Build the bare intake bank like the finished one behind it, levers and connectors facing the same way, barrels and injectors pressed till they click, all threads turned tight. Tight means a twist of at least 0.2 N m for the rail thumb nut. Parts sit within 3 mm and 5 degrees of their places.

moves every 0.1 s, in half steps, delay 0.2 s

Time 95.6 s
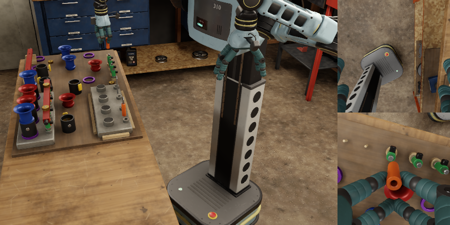C532 R422663678500600501550501413008t519488629i519512629m481505627r481495627e482586721 L552614502500600500402500482112t519566631i519434631m481434631r481566631e621592511

R538480357
R540484357
R540486357
R540490357t500521489i500467479r500526482
R538492357m500474483
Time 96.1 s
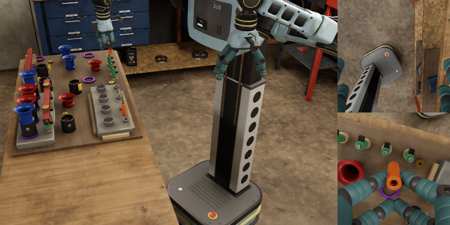C532 R430659647500600501550501413008t519488629i519512629m481505627r481495627e469594715 L552614502500600500402500482112t519566631i519434631m481434631r481566631e621592512

R538492359m500475483r500525482
R537492361e424572394
R537494365
R534494378
R530496398
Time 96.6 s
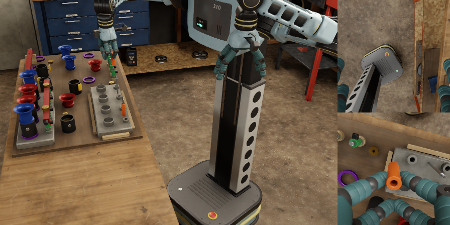C532 R436658620500600501549500413008t519488629i519512629m481505627r481495627e452610695 L552614502500600500402500482112t519566631i519434631m481434631r481566631e621592512

R521498427
R516500452
R509500475
hold
hold
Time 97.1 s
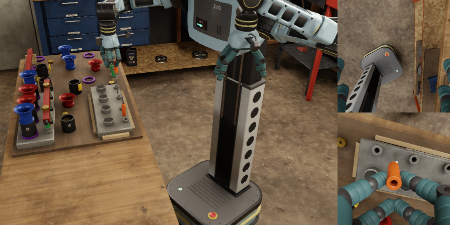C532 R441658605500600500550500413008t519488629i519512629m481505627r481495627e446616680 L552614502500600500402500482112t519566631i519434631m481434631r481566631e621592512

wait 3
R499498504
R499498506
hold
R501500504
hold
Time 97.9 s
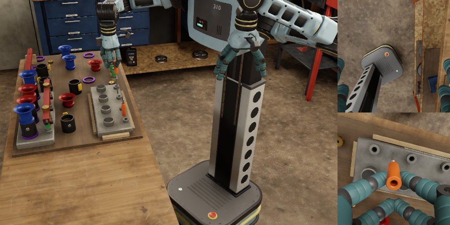C532 R440658604500600500550500413008t519488629i519512629m481505627r481495627e446616680 L552614502500600500402500482112t519566631i519434631m481434631r481566631e621592512

hold
R502504500
R502510500498500500500
R500516502
R500518502t500520490i500468480r500525483
R500518502
